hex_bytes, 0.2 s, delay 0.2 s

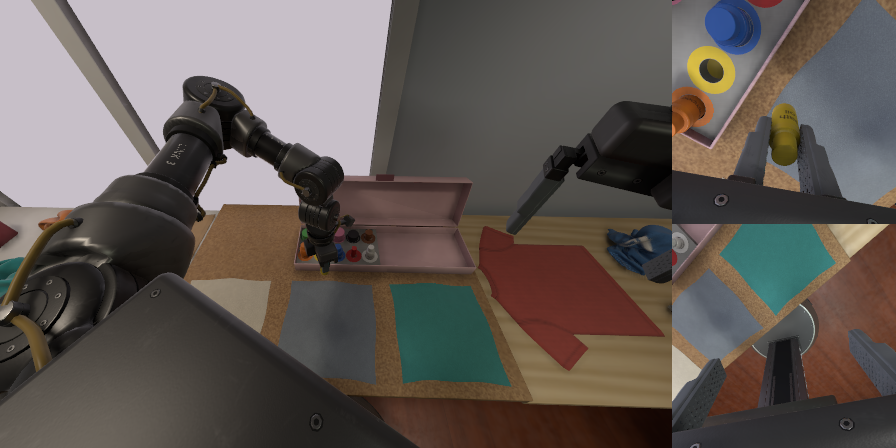R 255 181 143, 0 100 0, 87 0 -50, 110. L -35 554 358, 0 100 -1, 36 -1 -93, 24. Base. Head 30 47. Camera 1461, 0 73 68, 100 0 0

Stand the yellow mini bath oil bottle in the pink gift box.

80080080080080080000087068C82E7F47F175ED82800800800800800
